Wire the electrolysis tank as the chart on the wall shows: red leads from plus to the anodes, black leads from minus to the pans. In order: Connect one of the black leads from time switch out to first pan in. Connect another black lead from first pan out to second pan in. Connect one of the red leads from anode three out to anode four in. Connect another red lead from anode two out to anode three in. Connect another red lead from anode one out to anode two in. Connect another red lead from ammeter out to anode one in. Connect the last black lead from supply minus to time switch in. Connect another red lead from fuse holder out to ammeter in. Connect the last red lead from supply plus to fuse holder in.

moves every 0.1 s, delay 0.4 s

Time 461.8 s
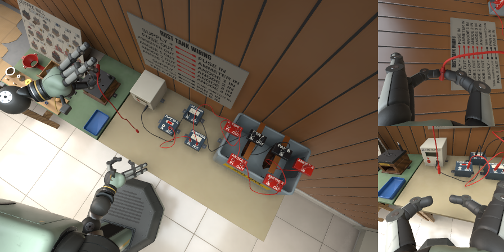C574 R424766285523546586597500474029t500476629i523603629m500523631r477603629e430725151 L433646334590509542492600496006t500515629i523416643m500492631r477413641e299669319

L502499498
R500499499
hold
hold
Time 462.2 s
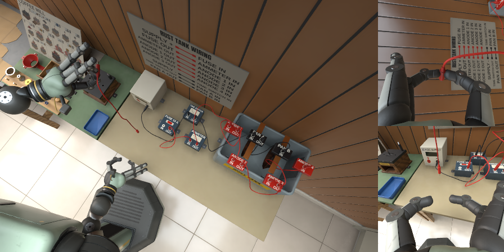C574 R424766285523546586597500474029t500476629i523603629m500523631r477603629e430725151 L433646333590509542492600496006t500515629i523416643m500492631r477413641e299669319

R505507519
R510515539501500501500
R512517548
R511517548
R511517546e504522545
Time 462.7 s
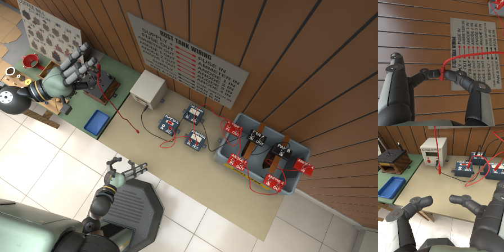C574 R424766285523546586597500474029t500476629i523603629m500523631r477603629e430727154 L433645333590509542492600496006t500515629i523416643m500492631r477413641e300669319

R511516542499499501500
R507509525 L500499497
R502502508
R500499499500500500500
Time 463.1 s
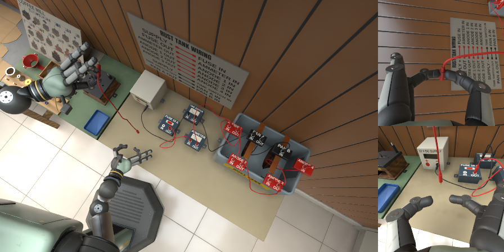C574 R429774306523545586596501474029t500476629i523603629m500523631r477603629e430738173 L434646334590509542492600496006t500515629i523416643m500492631r477413641e300669319

hold
R500499498
hold
R500500499
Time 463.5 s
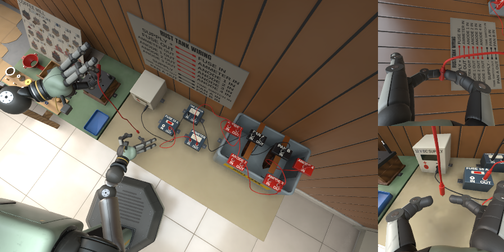C574 R432778316522546586597501474029t500476629i523603629m500523631r477603629e431740179 L434646333590509542492600496006t500515629i523416643m500492631r477413641e300669319

R500500498
R500500498
hold
hold
